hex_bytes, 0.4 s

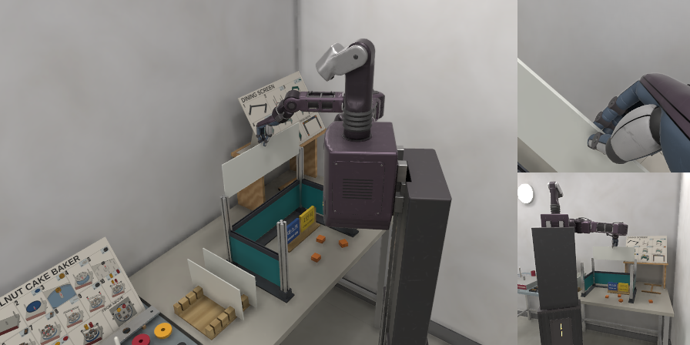R -32 716 1469, -14 98 -12, -85 -6 52, 0, tips 13 34 104, 18 45 105, 4 43 105, -11 41 102, -23 41 91. Base. Camera 1157, -3 50 87, 100 7 0

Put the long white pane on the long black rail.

7CD84886680C81D807FFF800800800800800800800800800800800800800800800800800800
